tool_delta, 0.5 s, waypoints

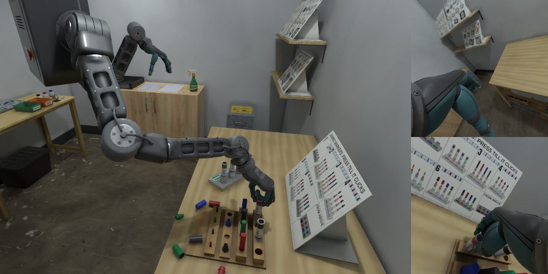R 203 567 648, 0 100 0, 90 0 -43, 15, tips 15 31 124, 24 61 125, 6 61 125, -10 40 64. L -230 249 1249, 0 100 0, -76 0 -65, 96, tips 15 12 123, 21 -106 124, 4 -106 125, -13 -107 122. Camera 669, 1 44 90, 100 -2 0

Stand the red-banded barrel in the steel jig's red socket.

R509496450500500498485t501509497i499495498m500495498r500501496 L500500500500500500500
